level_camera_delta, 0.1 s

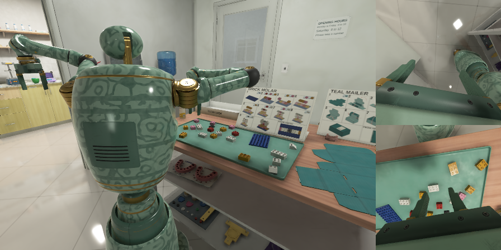R 33 287 993, -1 100 -1, -81 0 59, 49. L -814 118 950, 0 100 0, 100 0 -7, 110. Base. Camera 453, -1 34 94, 100 2 0

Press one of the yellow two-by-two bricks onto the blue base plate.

R537535498501509499500 L500500500500500500500 B500500500
